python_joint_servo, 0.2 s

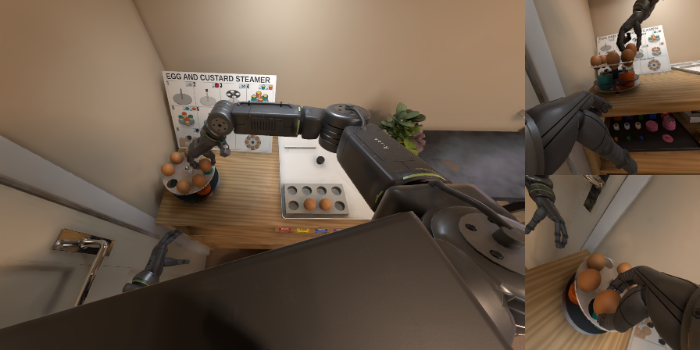R joints 69 17 -85 87 81 -53 -19, 482 87 136, 0 -1 -100, 10 99 -1, 35, tips 13 16 104, 20 63 105, 5 63 106, -9 36 47, -18 35 43. L joints -53 26 6 121 93 -17 -38, 265 217 8, 27 -57 -78, -96 -9 -27, 81, tips 13 10 103, 18 -89 104, 3 -90 105, -11 -90 102, -24 -88 86. Torso joints 798. Base. Head -15 60. Camera 117 -16 631, 48 -13 -87, -26 -97 0
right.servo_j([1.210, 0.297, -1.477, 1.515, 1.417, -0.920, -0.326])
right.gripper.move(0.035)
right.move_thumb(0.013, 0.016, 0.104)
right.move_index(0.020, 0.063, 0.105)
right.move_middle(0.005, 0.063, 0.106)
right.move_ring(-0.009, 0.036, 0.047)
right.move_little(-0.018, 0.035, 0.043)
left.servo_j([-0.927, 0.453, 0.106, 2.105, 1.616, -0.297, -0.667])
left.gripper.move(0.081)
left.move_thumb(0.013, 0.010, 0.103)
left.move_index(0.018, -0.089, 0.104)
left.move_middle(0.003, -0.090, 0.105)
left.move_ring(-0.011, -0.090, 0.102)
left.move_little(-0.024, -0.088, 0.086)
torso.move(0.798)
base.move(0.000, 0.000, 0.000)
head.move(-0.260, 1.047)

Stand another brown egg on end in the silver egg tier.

right.servo_j([1.178, 0.289, -1.489, 1.489, 1.401, -0.893, -0.348])
right.gripper.move(0.020)
right.move_thumb(0.014, 0.028, 0.102)
right.move_index(0.019, 0.058, 0.104)
right.move_middle(0.005, 0.056, 0.104)
right.move_ring(-0.009, 0.035, 0.047)
left.servo_j([-0.927, 0.453, 0.106, 2.105, 1.617, -0.297, -0.668])
